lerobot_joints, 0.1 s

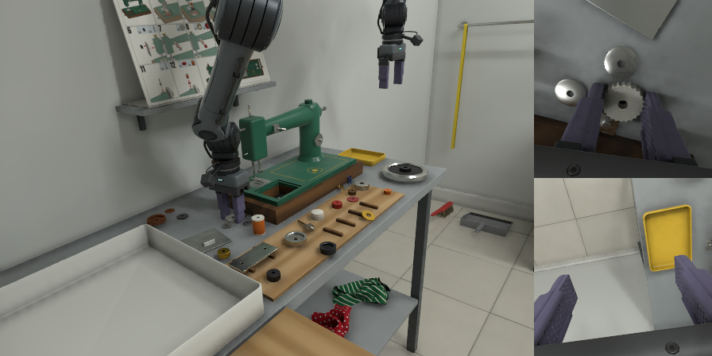R joints 61 84 -123 129 -35 -36 116, 159 -365 255, 0 0 -100, 0 100 0, 94. L joints -8 31 -31 73 -31 -44 -21, 249 306 13, 0 0 -100, 99 14 0, 37. Torso joints 691. Base. Camera -430 854 449, 66 -66 -36, -73 -68 -7
{"right_j1.pos": 60.9, "right_j2.pos": 84.4, "right_j3.pos": -123.3, "right_j4.pos": 129.3, "right_j5.pos": -35.5, "right_j6.pos": -36.4, "right_j7.pos": 116.4, "right_grip.pos": 100, "left_j1.pos": -8.0, "left_j2.pos": 31.4, "left_j3.pos": -31.0, "left_j4.pos": 72.7, "left_j5.pos": -31.2, "left_j6.pos": -43.9, "left_j7.pos": -21.1, "left_grip.pos": 39, "t1.pos": 691.0, "forward.pos": 0.0, "left.pos": 0.0, "turn_left.pos": 0.0}

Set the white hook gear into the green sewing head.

{"right_j1.pos": 60.9, "right_j2.pos": 84.3, "right_j3.pos": -123.3, "right_j4.pos": 129.3, "right_j5.pos": -35.5, "right_j6.pos": -36.4, "right_j7.pos": 116.5, "right_grip.pos": 100, "left_j1.pos": -8.3, "left_j2.pos": 31.7, "left_j3.pos": -30.7, "left_j4.pos": 73.7, "left_j5.pos": -31.7, "left_j6.pos": -44.3, "left_j7.pos": -20.6, "left_grip.pos": 33, "t1.pos": 691.0, "forward.pos": -0.1, "left.pos": 0.1, "turn_left.pos": 0.0}
